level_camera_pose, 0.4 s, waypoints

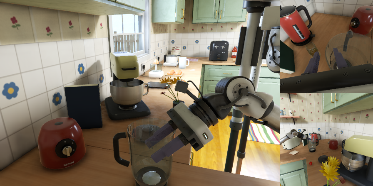R 27 257 373, -82 56 -15, -24 -9 97, 40. Camera 419, -1 31 95, 100 2 0
R507564343418556485476491597040

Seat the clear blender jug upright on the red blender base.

R506565345418556485476491597040
